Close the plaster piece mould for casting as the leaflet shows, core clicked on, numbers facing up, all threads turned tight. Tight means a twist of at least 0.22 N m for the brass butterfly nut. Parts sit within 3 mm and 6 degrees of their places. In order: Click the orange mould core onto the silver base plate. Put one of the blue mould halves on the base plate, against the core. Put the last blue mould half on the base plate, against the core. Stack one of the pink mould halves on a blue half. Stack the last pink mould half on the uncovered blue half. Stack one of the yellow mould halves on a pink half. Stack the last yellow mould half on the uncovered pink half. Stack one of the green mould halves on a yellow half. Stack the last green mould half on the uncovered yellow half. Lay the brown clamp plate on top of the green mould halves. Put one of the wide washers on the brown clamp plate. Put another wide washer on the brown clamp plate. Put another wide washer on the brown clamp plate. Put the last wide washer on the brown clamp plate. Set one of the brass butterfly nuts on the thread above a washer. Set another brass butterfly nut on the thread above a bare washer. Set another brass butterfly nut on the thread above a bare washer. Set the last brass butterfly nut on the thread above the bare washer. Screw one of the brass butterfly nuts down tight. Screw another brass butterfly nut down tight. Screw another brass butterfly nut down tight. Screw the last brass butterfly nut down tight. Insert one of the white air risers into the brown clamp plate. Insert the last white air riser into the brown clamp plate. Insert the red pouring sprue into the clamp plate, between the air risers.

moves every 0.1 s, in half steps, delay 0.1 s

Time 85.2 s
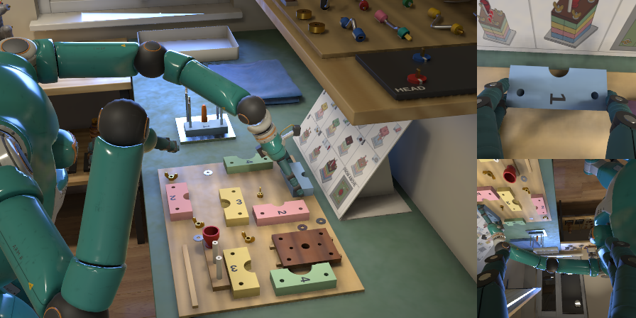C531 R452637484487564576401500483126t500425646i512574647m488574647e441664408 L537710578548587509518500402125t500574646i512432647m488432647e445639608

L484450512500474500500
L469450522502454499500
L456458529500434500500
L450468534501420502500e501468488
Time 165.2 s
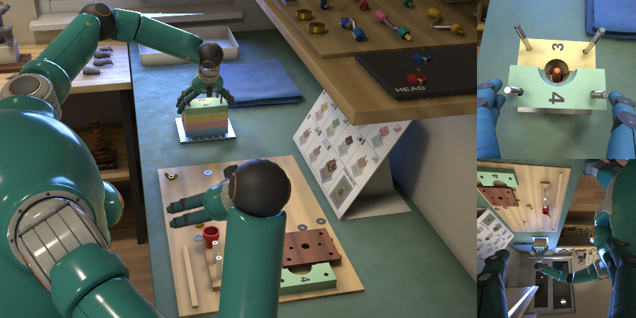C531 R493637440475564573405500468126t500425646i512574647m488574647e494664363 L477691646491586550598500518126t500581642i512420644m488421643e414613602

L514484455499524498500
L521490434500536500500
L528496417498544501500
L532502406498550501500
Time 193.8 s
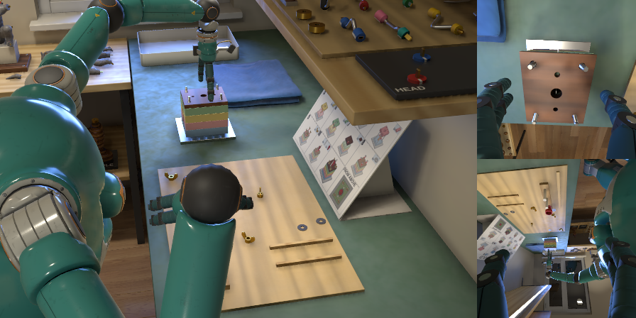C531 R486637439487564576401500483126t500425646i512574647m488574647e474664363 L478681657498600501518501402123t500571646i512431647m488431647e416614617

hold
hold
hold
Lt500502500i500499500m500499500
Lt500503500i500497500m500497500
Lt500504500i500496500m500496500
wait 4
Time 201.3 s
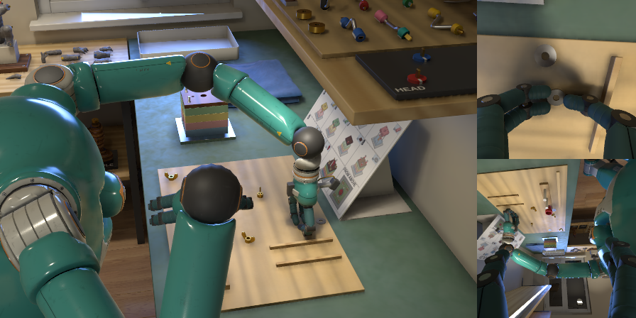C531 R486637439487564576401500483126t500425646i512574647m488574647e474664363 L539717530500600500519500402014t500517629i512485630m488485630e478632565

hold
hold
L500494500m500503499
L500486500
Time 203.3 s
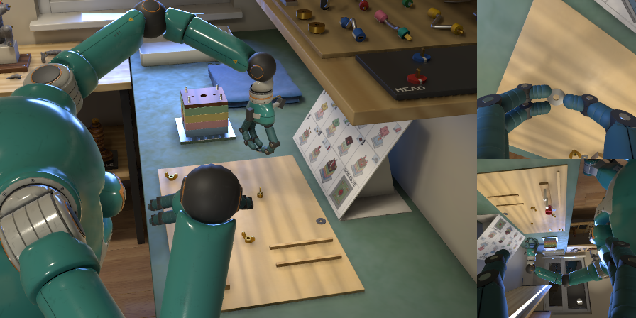C531 R486637439487564576401500483126t500425646i512574647m488574647e474664363 L513693590500600500566500424014t500517629i512486631m488486630e443613606

L459478596501476502500e446488527
L458478595500476500500
L459476594500476500500
L459478596501476502500
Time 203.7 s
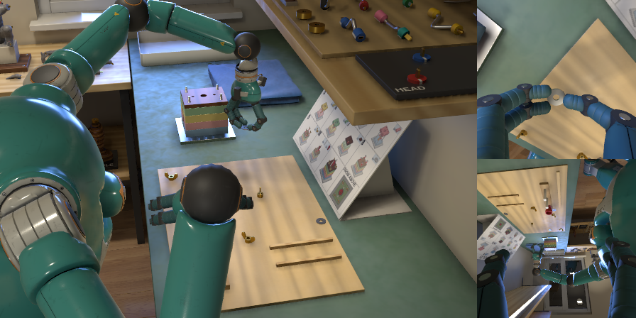C531 R486637439487564576401500484126t500425646i512574647m488574647e474664363 L504688611500600500578500438014t500517629i512486631m488486630e431611612

L460478596501476502500
L459478596500476500500
L458478595500476500500
L460478591503476501500
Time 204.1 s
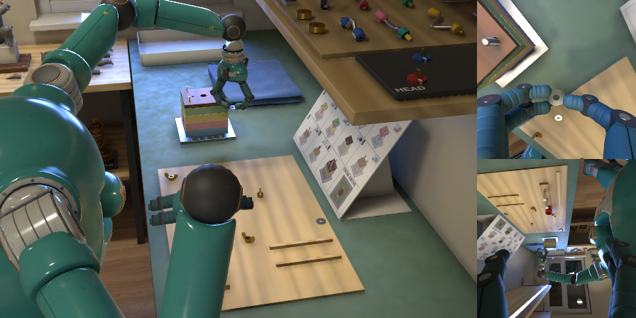C531 R486637439487564576401500484126t500425646i512574647m488574647e474664363 L495683632500600499589500454014t500517629i512486631m488486630e423612615

L466482580503478501500e490496503
L471484568500484500500
L481488547500490500500
L489496528501492502500
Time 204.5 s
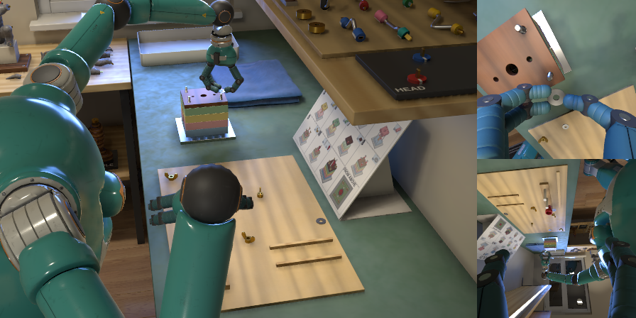C531 R486637439487564576401500484126t500425646i512574647m488574647e474664363 L488680647500600499594500466014t500517629i512486631m488486630e421612616

L495498512
hold
hold
hold
L504506503
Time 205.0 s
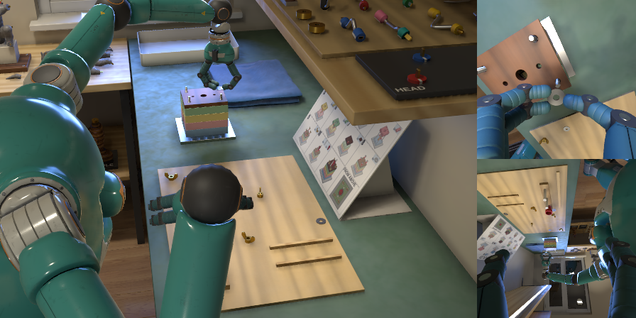C531 R486637439487564576401500483126t500425646i512574647m488574647e474664363 L488680649499600500595501467014t500517629i512486631m488486630e421612616

L505514506
L504518509
L504518507
L502516504
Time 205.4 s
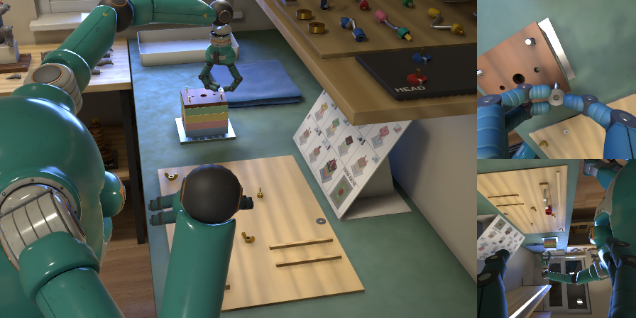C531 R486637439487564576401500484126t500425646i512574647m488574647e474664363 L488683650499600500594501467014t500517629i512486631m488486630e424614615

L500514500
L500518500
L500520500
L500518500
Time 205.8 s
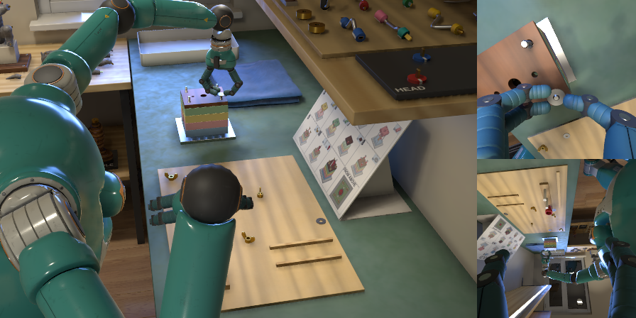C531 R486637439487564576401500484126t500425646i512574647m488574647e474664363 L489687650499600500594501467014t500517629i512486631m488486630e424615616

L500514500
hold
hold
hold
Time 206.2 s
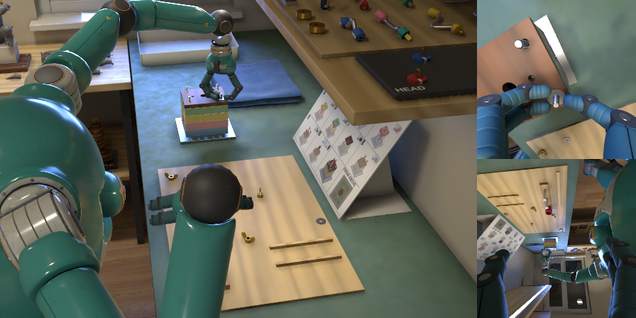C531 R486637439487564576401500484126t500425646i512574647m488574647e474664363 L489689650499600500594501467014t500517629i512486631m488486630e424616616

Lt500499500i500502499m500501500
Lt500500499i500501500m500501500
Lt500502500i500498500m500498500
Lt500503500i500496500m500497500
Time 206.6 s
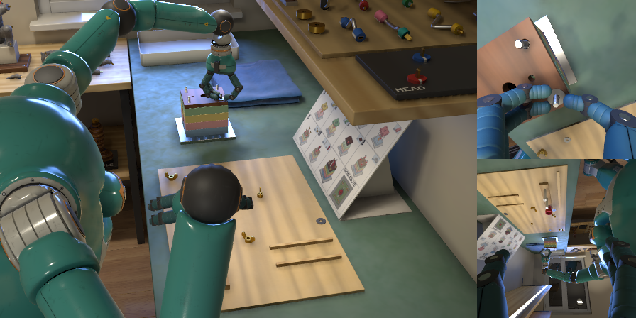C531 R486637439487564576401500483126t500425646i512574647m488574647e474664363 L489689650499600500594501467014t500517629i512486631m488486631e424616616

Lt500504500i500495500m500495500
Li500496500
Li500497500m500497500
hold
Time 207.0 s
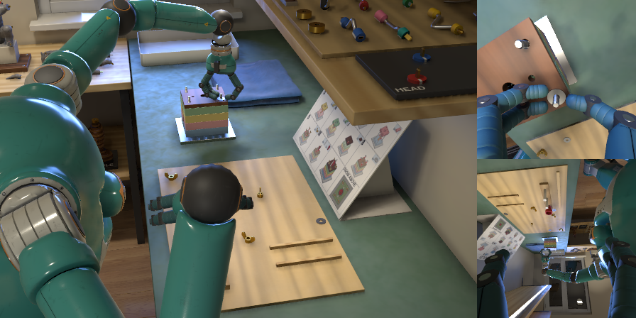C531 R486637439487564576401500483126t500425646i512574647m488574647e474664363 L489689650499600500594501467023t500521629i512481631m488481631e424616616

L500494500
L500484500
L504472494500502500500
L508466485500504500500
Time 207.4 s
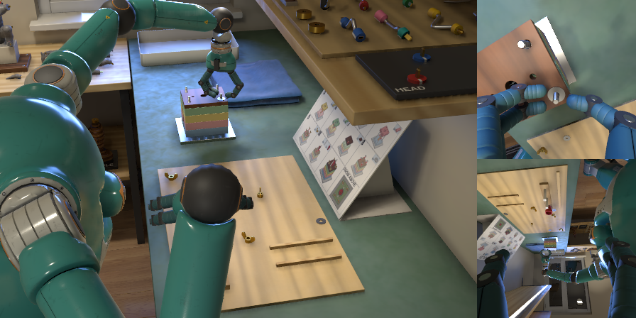C531 R486637439487564576401500483126t500425646i512574647m488574647e474664363 L489685650499600500594501467024t500521629i512480631m488480631e424615616

L519468466500508500500m500499500
L528480448500514500500
L538496432500518500500
L544514418500522500500e524492490
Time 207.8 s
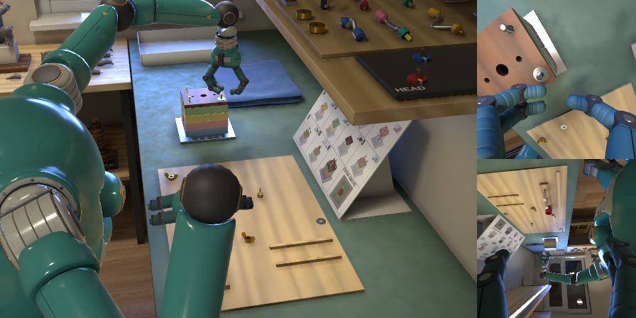C531 R486637439487564576401500483126t500425646i512574647m488574647e474664363 L495681639499600500591501458025t500521629i512480631m488479631e425612615

L549524411500524500500e531494487
L550526408499524498500e538498486
L549526411499522498500
L549526411500524500500
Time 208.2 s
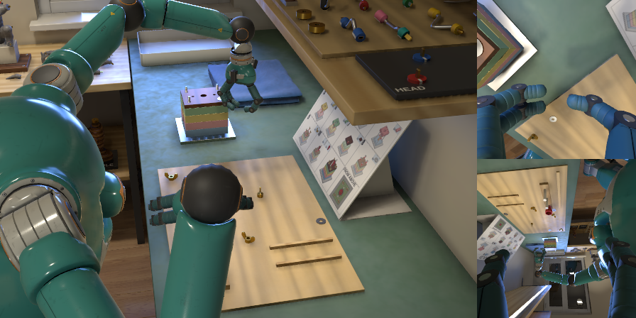C531 R486637439487564576401500483126t500425646i512574647m488574647e474664363 L506686619500600501582500442025t500521629i512480631m488479631e433612611

L549526411498524501500
L549526411497524499500
L548526412499524498500
L549526409500524500500e559506462
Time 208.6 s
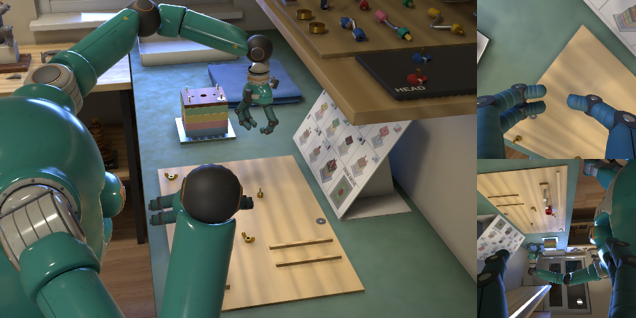C531 R486637439487564576401500483126t500425646i512574647m488574647e474664363 L517692599500600500569500428025t500521629i512480631m488479631e445614606

L549524411500522500500
L549524411499522498500
L549526411499524498500
L549526411500524500500
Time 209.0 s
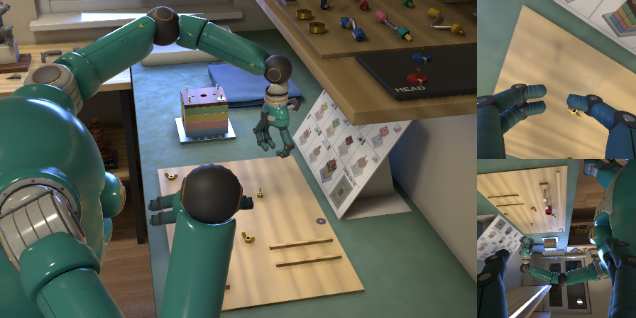C531 R486637439487564576401500483126t500425646i512574647m488574647e474664363 L528698579500600500555500417025t500521629i512480631m488479631e458617596

L549526411500524500500
L549526411499524498500
L549524411499524498500
L549526411499524498500
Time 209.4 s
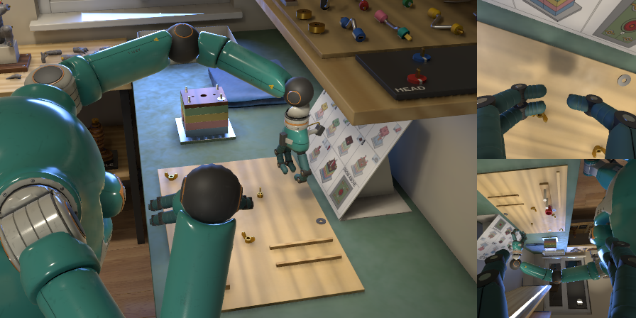C531 R486637439487564576401500484126t500425646i512574647m488574647e474664363 L539703559500600500539500408025t500521629i512480631m488479631e470624582

L549528411499522498500
L546528417501522497500
L539528429502520499500
L531528446500514500500
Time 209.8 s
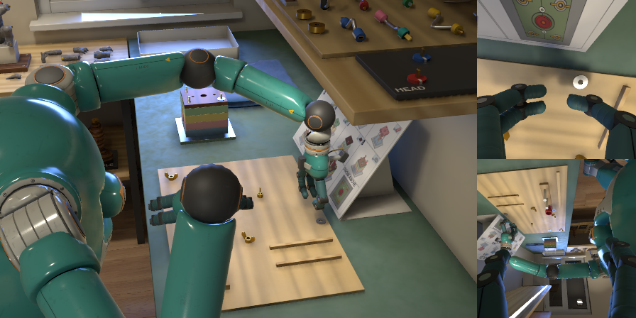C531 R486637439487564576401500484126t500425646i512574647m488574647e474664363 L548710541500600500523500403025t500521629i512480631m488479631e479633563

L521524465499508498500
L509518482499504498500
L504510494
hold
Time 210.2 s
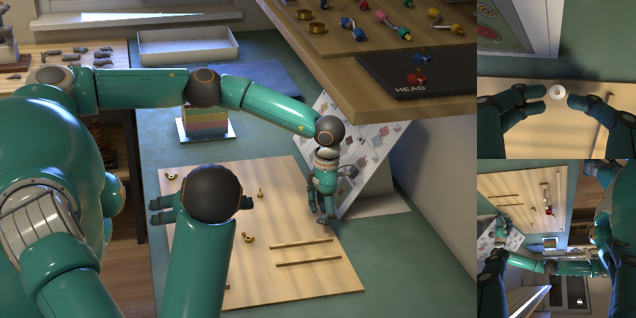C531 R486637439487564576401500483126t500425646i512574647m488574647e474664363 L551714536500600499519499402025t500521629i512480631m488479631e481638556

hold
hold
L501508502502502499500
L501514502
L500518500
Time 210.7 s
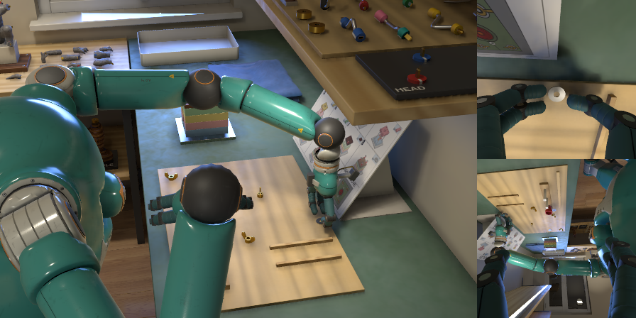C531 R486637439487564576401500484126t500425646i512574647m488574647e474664363 L551716536501600500518500402025t500521629i512480631m488479631e481639555

L500514500
L499508498
hold
Li500499500
hold
Lt500496500i500504500m500504500
Lt500495500
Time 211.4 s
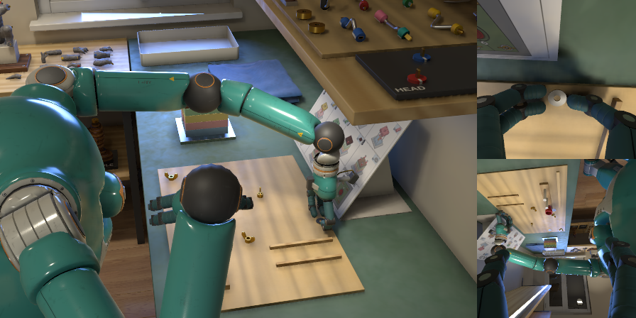C531 R486637439487564576401500483126t500425646i512574647m488574647e474664363 L551717536501600500518500402024t500521629i512480630m488479630e481640555

Lm500504501
Lt500497501i500504501m500504501
Lt500498501i500504501m500504501
Lt500497500i500505500m500505500
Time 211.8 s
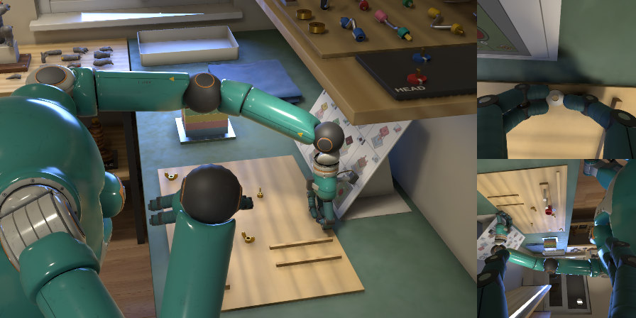C531 R486637439487564576401500483126t500425646i512574647m488574647e474664363 L551717536501600500518500402015t500516629i512485631m488484631e481640555

Lt500501499i500501499m500501499
Lt500498498i500502498m500502498
hold
Lt500497498i500502499m500503499
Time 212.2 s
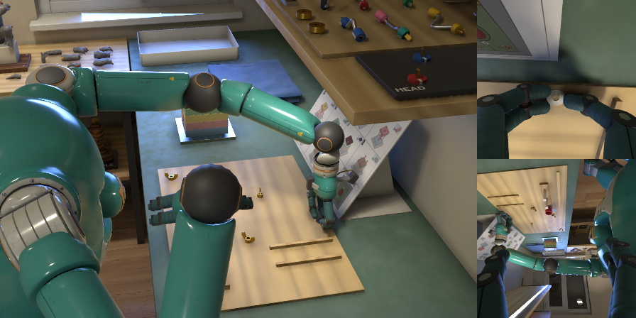C531 R486637439487564576401500483126t500425646i512574647m488574647e474664363 L551717536501600500518500402015t500517629i512485630m488485630e481640555

Lt500497499
hold
hold
L500494500
